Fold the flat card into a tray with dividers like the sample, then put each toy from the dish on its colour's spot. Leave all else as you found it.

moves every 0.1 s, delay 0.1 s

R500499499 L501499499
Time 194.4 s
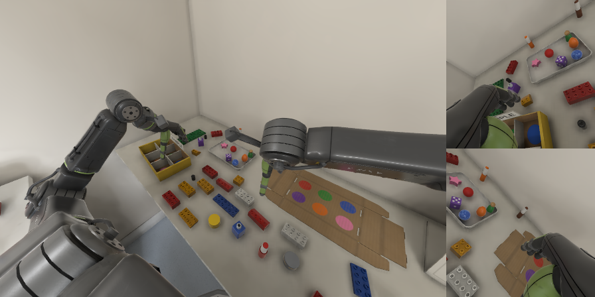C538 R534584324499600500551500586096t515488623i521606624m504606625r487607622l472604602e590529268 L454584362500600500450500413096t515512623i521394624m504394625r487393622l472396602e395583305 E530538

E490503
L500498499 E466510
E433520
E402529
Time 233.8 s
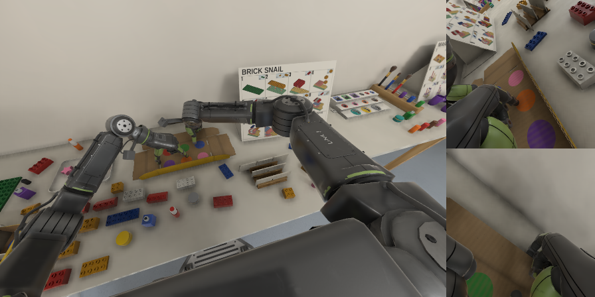C551 R467627369503600492472509596029t516517607i516578608m506544574r490540566l478539560e545562329 L448625340500600500404500471067t516510623i515399625m506457575r490460567l479461560e400597269 E485551

R506488481m501499500
R507493480i500496499 Li498508501
R507498481 Li498509502
R506502482i501495498 Li498510502
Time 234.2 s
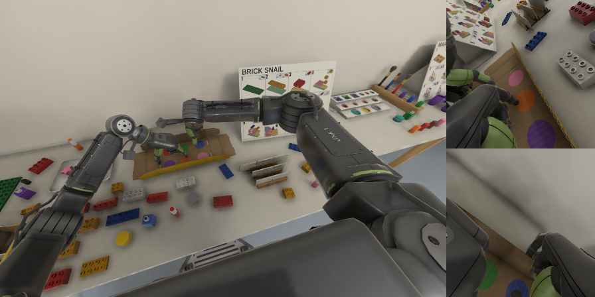C551 R469622362503600492472509596030t516517607i516581608m507543574r490540566l478539560e550560330 L448625340500600500404500471068t516510622i515398624m506457575r490460567l479461560e400597269 E485551

R505505485i501494498m499500500 Li498511502
R504506488e504500500
R503506492i501494499
R502505496
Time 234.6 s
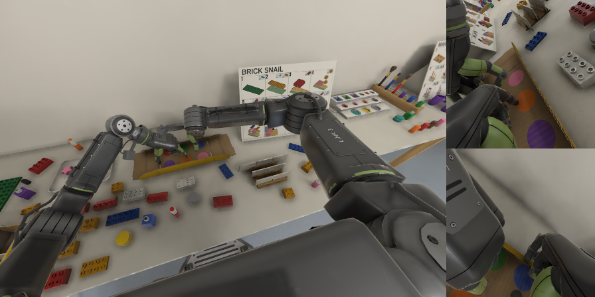C551 R471623355502600492472509596029t516517607i516578607m506543574r490540566l478539560e552561330 L448625340500600500404500471068t516510622i515398625m506457575r490460567l479461560e400597269 E485551

R501504498
hold
hold
Ri500495500
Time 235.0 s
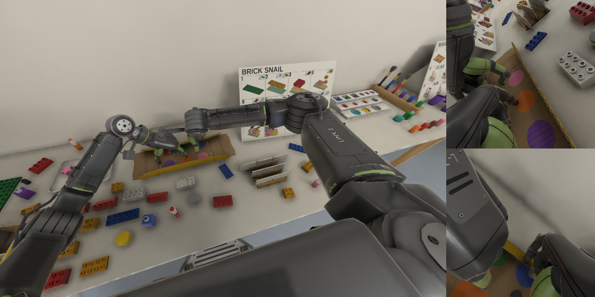C551 R471623354502600492472508596028t516517607i516578607m506543574r490540566l478539560e553561330 L448625340500600500404500471068t516510622i515398625m506457575r490460567l479461560e400597269 E485551

hold
Ri500495501
hold
hold
hold
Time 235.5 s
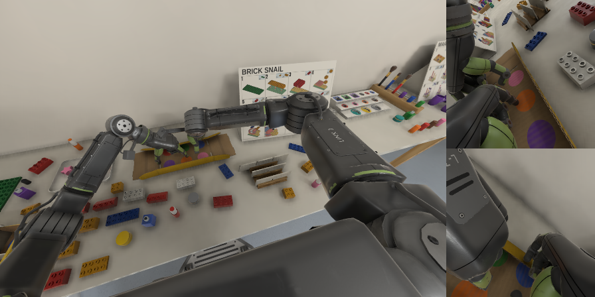C551 R471623354502600492472508596028t516517607i516577607m506543574r490540566l478539560e553561330 L448625340500600500404500471068t516510622i515398625m506457575r490460567l479461560e400597269 E485551

hold
Lt498497500
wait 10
Lt497497500
hold
hold
Ri500496499 Lt497497501
hold
hold
hold
hold
Ri500496500
hold
hold
hold
hold
Li499511502
hold
hold
hold
hold
Ri500495501
hold
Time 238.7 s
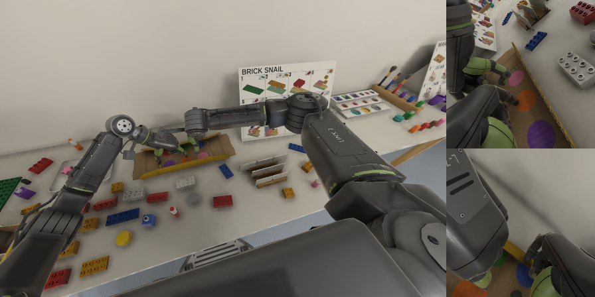C551 R471623354502600492472508596028t516517607i516578607m506543574r490540566l478539560e553561330 L448625340500600500404500471068t516510622i515398625m506457575r490460567l479461560e400597269 E485551

hold
hold
hold
hold
Ri500496499
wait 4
R500494500500500500500t499495505i499502508
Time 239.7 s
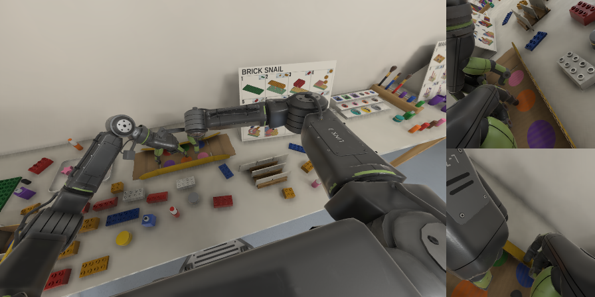C551 R471623354502600492472508596028t516517607i516577607m506543574r490540566l478539560e553561330 L448625340500600500404500471068t516510622i515398625m506457575r490460567l479461560e400597269 E485551

R500483501t500491513i499512520
R502475505501500500500t499488516i499509518
R506473510t500492512i502501510
R514480514501500501500t501496505
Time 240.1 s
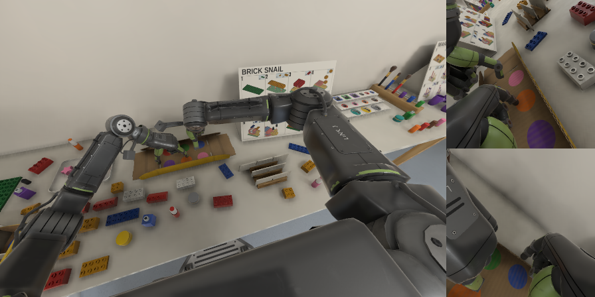C551 R472615355502600493472507596045t515506621i515590627m506543574r490540566l478539560e553558330 L448625340500600500404500471068t516510622i515398624m506457575r490460567l479461560e400597269 E485551

R522489519502500501500t502498502i501496501e522492499
R526496521i500504498e524493498
R528499520501500500500t500498500i499506497 Lt497497500
R528501520502500501500t498499500i499506498
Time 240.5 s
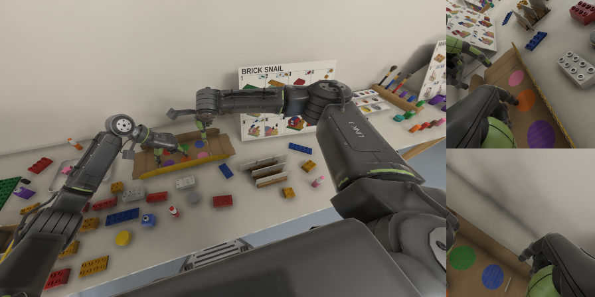C551 R482610363501600495472505596046t517503625i516586627m506543574r490540566l478539560e562553330 L448625340500600500404500471068t516510622i515398625m506457575r490460567l479461560e400597269 E485551

R526504520i499504499
R520512515501500500500
R513519510502500500500
R507522506
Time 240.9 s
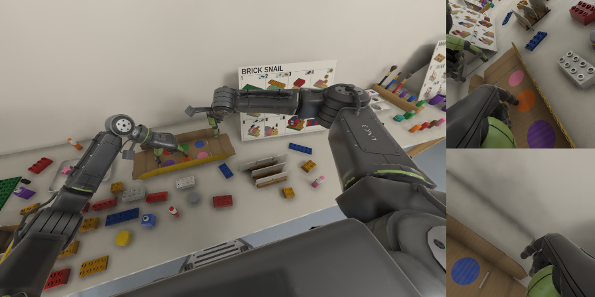C551 R492614369501600498472502596049t515502624i515591626m506543574r490540566l478539560e571555328 L447625340500600501404500471068t516510622i515398625m506457575r490460567l479461560e399597269 E485551

R503519500501501501500
R503512486
R505504473501500500500e509500497
R499501471e504498499
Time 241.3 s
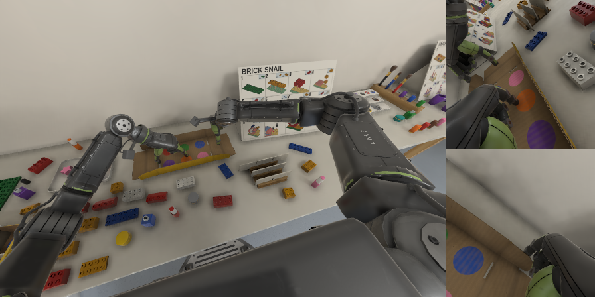C551 R494620366500600500473500596050t515502624i515591626m506543574r490540566l478539560e574559326 L448625340500600500404500471068t516510622i515398625m506457575r490460567l479461560e400597269 E485551

R491500475
R483501480i500499500 Li498510502
R478500487
R475500494
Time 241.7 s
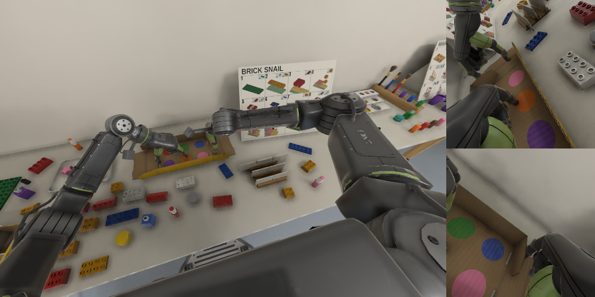C551 R489620356500600500473499596050t515502624i515591625m506543574r490540566l478539560e572560327 L447625340500600501404500471067t515510622i515399625m506457575r490460567l479461560e400597269 E485551

R475500501
R478500507
R483500510i501500500 Lt498498500
R491501507
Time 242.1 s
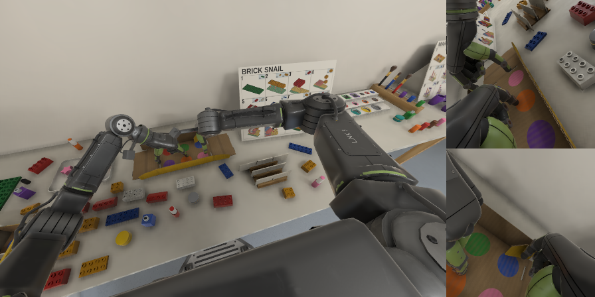C551 R479620356500600500473500596049t515502624i515590625m506543574r490540566l478539560e563561329 L448625340500600500404500471067t515510622i515398625m506457575r490460567l479461560e400597269 E485551

hold
R500500502 Li499511502
hold
hold
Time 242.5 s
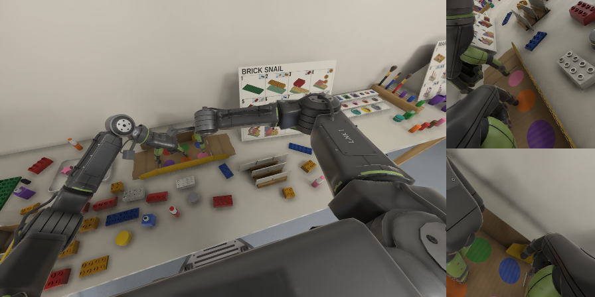C551 R478620357500600500472500596049t515502624i516590625m506543574r490540566l478539560e560561329 L448625340500600501404500471067t515510622i515398625m506457575r490460567l479461560e400597269 E485551

R500500501
Ri499501500
R501499501e502496500
R506487498e508490500
R513474494e514483500
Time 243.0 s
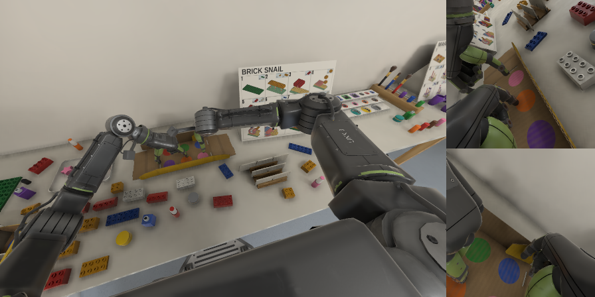C551 R478620357500600500472500596049t515502624i515591625m506543574r490540566l478539560e560561329 L448625340500600500404500471067t515510622i515398625m506457575r490460567l479461560e400598269 E485551

R526476487 Lt499498500
R538486481
R543499479 Lt499498501
R540510480
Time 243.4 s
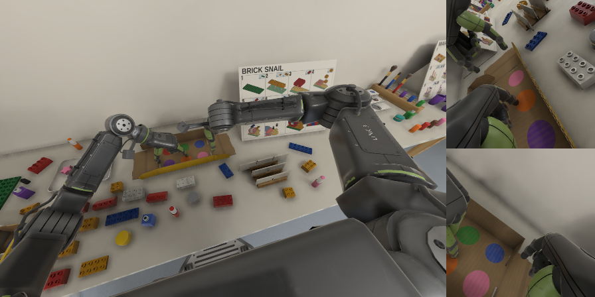C551 R491610350499600501473499596049t515502624i515591625m506543574r490540566l478539560e572555327 L448624340500600501404500471068t515510622i515398625m506457575r490460567l479461560e400597269 E485551

R526522488
R509529498
R496521513e495507501
R489508526e487498505
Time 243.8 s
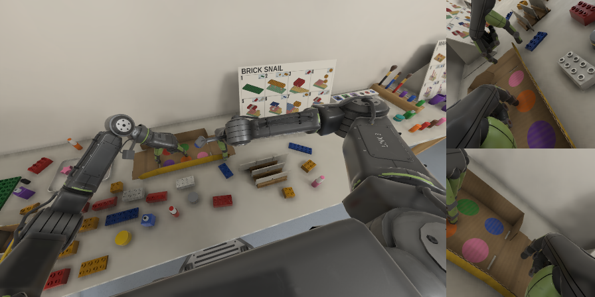C551 R500620346500600500472500596049t515502624i515591625m506543574r490540566l478539560e582560323 L447625340500600501404500471067t515510622i515399625m506457575r490460567l479461560e399597269 E485551

R482501526
R478500518t500501500 Li499510502
R475499509
R474500501
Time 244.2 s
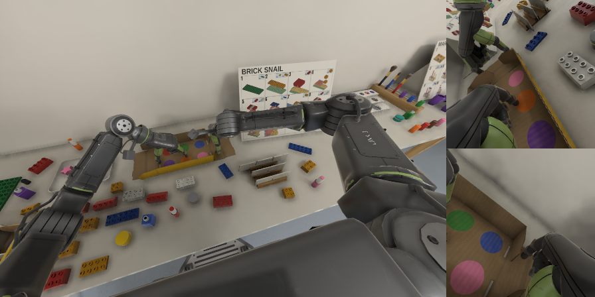C551 R492621355500600500472500596050t514502624i515591625m506543574r490540566l478539560e575560326 L448625340500600501404500471067t515510623i515399625m506457575r490460567l479461560e400597269 E485551

R476500494t501501500
R479500488
R484500484 Lt499498500
R490499485t501499500i500501500 Lt500498500
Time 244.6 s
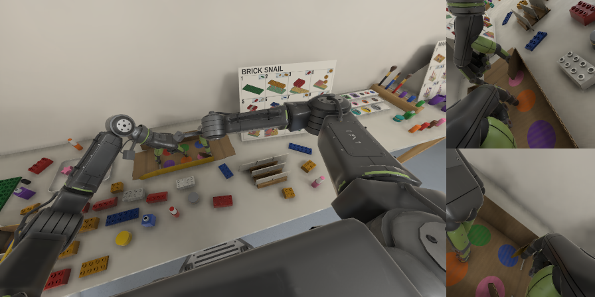C551 R482621352500600500472500596048t514504624i515591625m506543574r490540566l478539560e566561328 L448625340500600501404500471067t515510623i515399625m506457575r490460567l479461560e400597269 E485551

R496493493e496492502
R500485502t501494500i500505500e500489501
R499481506499500500500e500489501
R496482506t500495500
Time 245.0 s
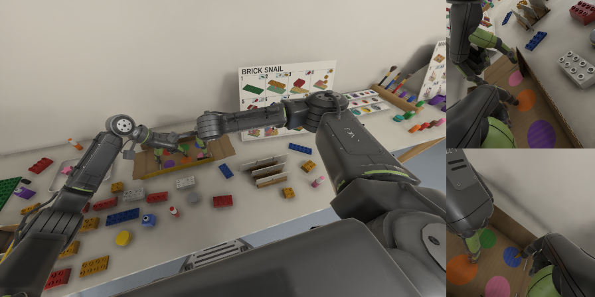C551 R480616350500600500473500596055t515499624i514595626m506543574r490540566l478539560e563558329 L448625340500600501404500471067t516510622i516398625m506457575r490460567l479461560e400598269 E485551

R490488503t500488498i501511498
R486492502
R484499502499500499500t500492499
R484505502498500499500
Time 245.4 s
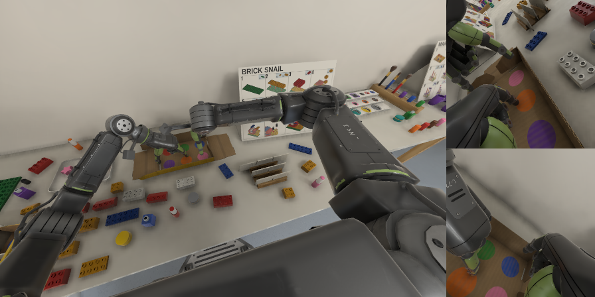C551 R476612351500600499473501596070t515489623i515605624m506543574r490540566l478539560e560556330 L448625340500600501404500471067t516510622i515398625m506457575r490460567l479461560e400597269 E485551

R489510502
R496513502 Lt500498500
R500516501
R501517501
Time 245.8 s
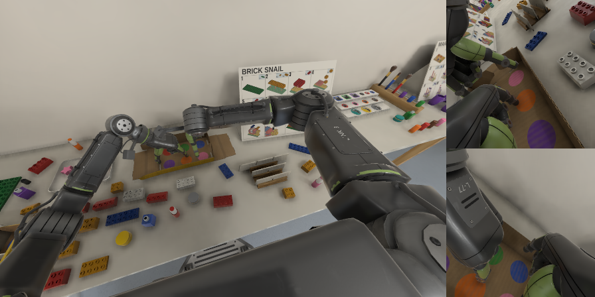C551 R472616351501600498473502596072t515488623i515606624m506543574r490540566l478539560e555559330 L448625340500600501404500471067t516510622i515398625m506457575r490460567l479461560e400597269 E485551

R501516501
R500516501
R500515501e499506499
R500513501e499504499
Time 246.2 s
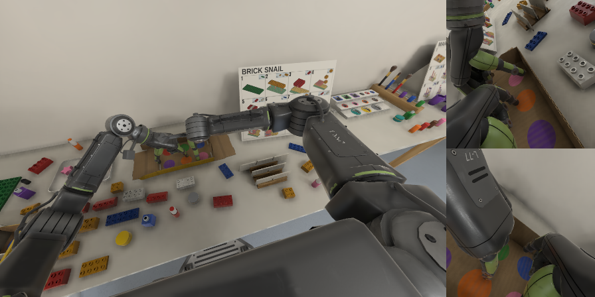C551 R472624351501600498472502596071t515488623i515606624m506543574r490540566l478539560e555563329 L448625340500600501404500471067t516510622i515398625m506457575r490460567l479461560e400597269 E485551

R500511501e499505499 L497508499
R500510500e500503500 L497499499t501498500
R501509500e500502500 L496483499498499507500t501500501
R502509500498500499500e500505499 L494467499498500508500t499503501
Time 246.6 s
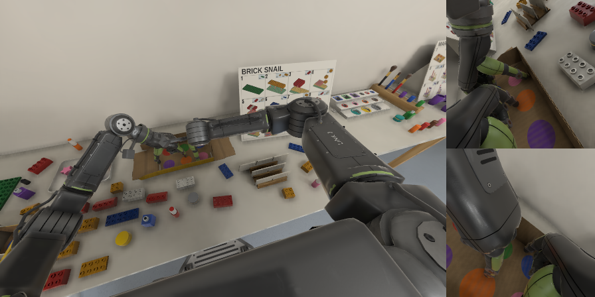C551 R472626351500600499472500596073t515487623i514605624m506543574r490540566l478539560e554564329 L447624339498600499405497470062t516508622i514405626m506457575r490460567l479461560e399597269 E485551

Re500505499 L491457496498500508500t499504501i501493499
Rt501502501i502501500 L487457489497500507500i501488498
L478470477497500507500i501488497
Ri503501500 L469488466498500507500i500493498
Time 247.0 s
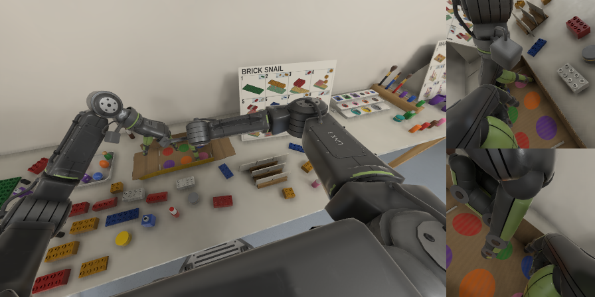C551 R472626351499600499472500596073t514486622i514605624m506543574r490540566l478539560e554564329 L442606335487599496405486471070t515512623i515399625m506457575r490460567l479461560e397588274 E485551

Rt501503501 L465498461498500506500
L465501461497501506500i500497499e468488465
Ri503501500 L466505462497501507500e469485462
Rt502504501 L468509465497500506500
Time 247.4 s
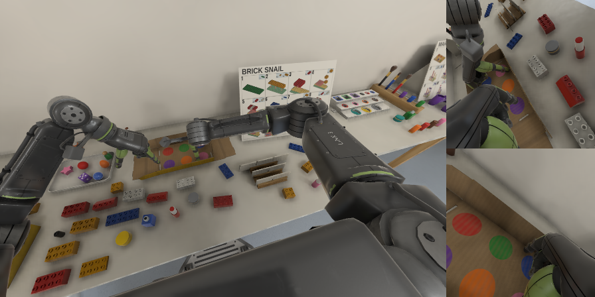C551 R472626351499600499472500596073t514486622i514605624m506543574r490540566l478539560e555564329 L426605319476597494407476472071t515512623i515395624m506457575r490460567l479461560e384585261 E485551

L480519477497500506500
Ri504501500 L492527490497500506500
Rt502504502 L499521498498501504500
Ri504500500
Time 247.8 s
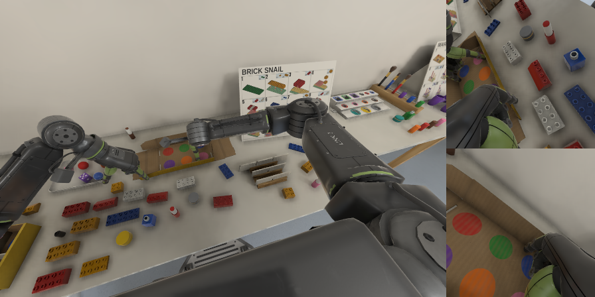C551 R472626351500600499473501596073t515487622i515606623m506543574r490540566l478539560e555564329 L418614310468594490410467473072t515512623i515394624m506457575r490460567l479461560e378584250 E485551

Rt502505502i504499500
hold
Ri503497501
Ri503495502
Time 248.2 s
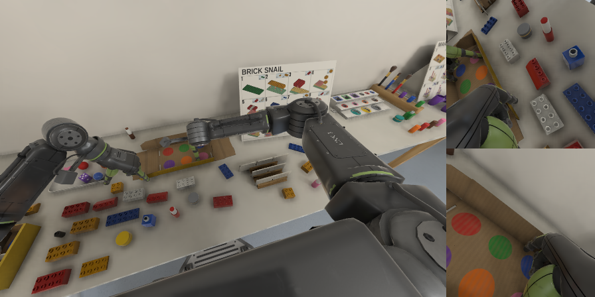C551 R472626351500600499473501596073t515487623i515606623m506543574r490540566l478539560e554564329 L418615310467594490410466473072t515512623i515394624m506457575r490460567l479461560e378585250 E485551

Ri503493503 L500500502
Rt502506502i503491503 L501501502
Ri503489504
Rt501506502i503488503 L500500501
R501509498t501507502i503487503
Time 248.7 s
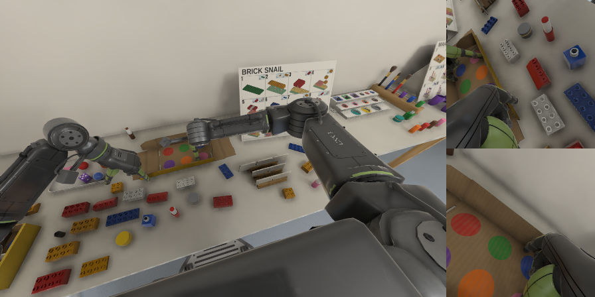C551 R472626352499600500473500596072t515486623i515605624m506543574r490540566l478539560e555564329 L418615310467594490410466473072t515512623i515394624m506457575r490460567l479461560e378585250 E485551

Ri503487503
hold
Rt501508502
L500499502
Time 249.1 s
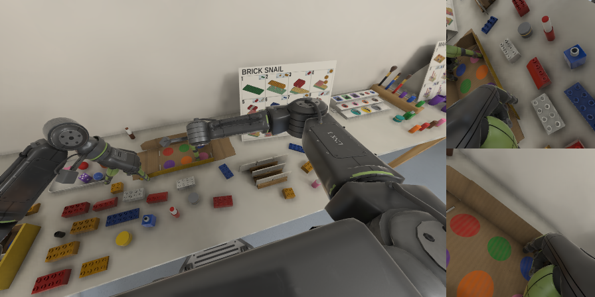C551 R472626352499600500473500596072t515486623i515603624m506543574r490540566l478539560e555564329 L418615310467594490410466473072t515512623i515394624m506457575r490460567l479461560e378585250 E485551

L498499513
L495500527
Rt501508502 L500500531
L509499527
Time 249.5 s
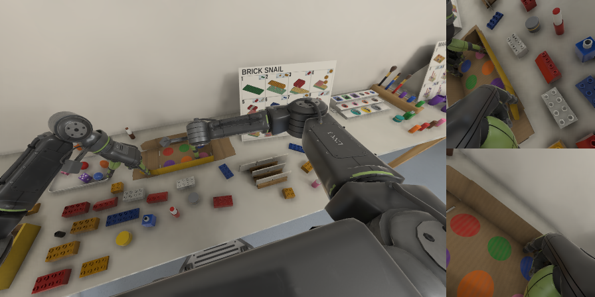C551 R472626352499600500473500596071t515487623i515603624m506543574r490540566l478539560e555564329 L417615318468594490410466473072t515512623i516395624m506457575r490460567l479461560e380585254 E485551

Rt501508502 L516499520
Rt501508502 L521499515
Rt501507501 L524499507
Rt500505501 L525500500
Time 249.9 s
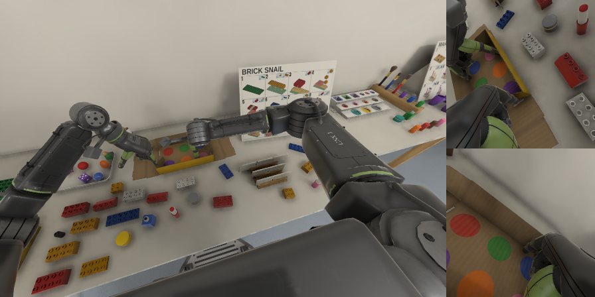C551 R472626352499600500473500596070t515488623i515603624m506543574r490540566l478539560e554564329 L424615326467594490410466474071t515512623i515395624m506457575r490460567l479461560e386585264 E485551

Ri502488503 L522500494i500499499
L517498492
L505487497i500498499
L493476504e495483507
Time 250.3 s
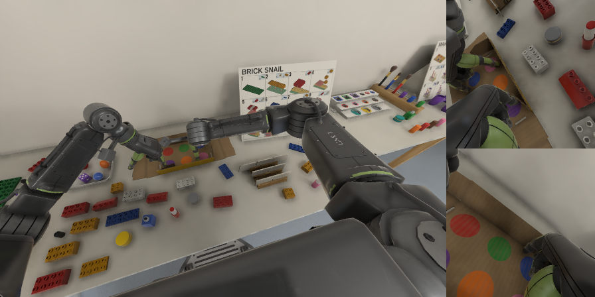C551 R472626352499600500473500596070t515488623i515603624m506543574r490540566l478539560e554564329 L433614324467594490410466474070t515512623i515398625m506457575r490460567l479461560e389587266 E485551

L482476516i500496499e493476509
L474483527e498478512
L470491534
L470497536
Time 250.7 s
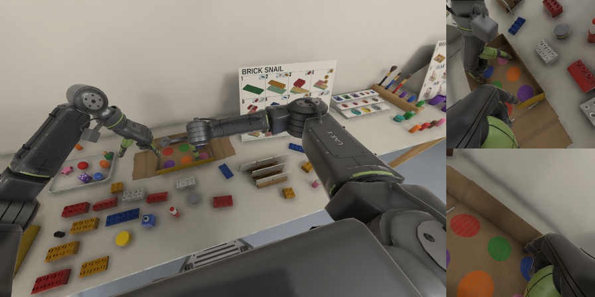C551 R472626352499600500473500596069t515489623i515603624m506543574r490540566l478539560e554564329 L424605332468594490410466473072t515512623i515395624m506457575r490460567l479461560e388578270 E485551

Rt500504500 L470500536
L470500536501500501500
L472505535
Rt501505501 L475512531
